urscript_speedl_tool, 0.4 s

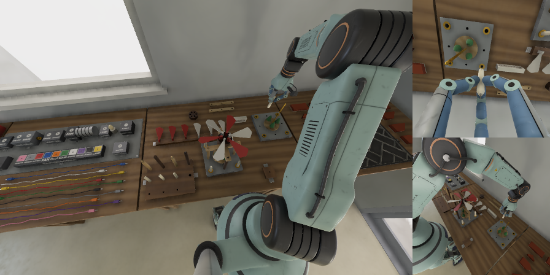R 355 529 551, -1 100 0, -96 -1 26, 6, tips 0 -11 145, 9 5 144, -10 6 144. Base. Camera 754, 0 86 51, 100 0 0

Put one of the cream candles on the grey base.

speedl(in_tool([-0.154, -0.164, 0.118, -0.01, 0.02, 0.29]), a=5)
rq_move(214)
set_thumb([0.000, 0.000, 0.000])
set_index([0.000, 0.000, 0.000])
set_middle([0.000, 0.000, 0.000])
set_base([0.000, 0.000, 0.000])
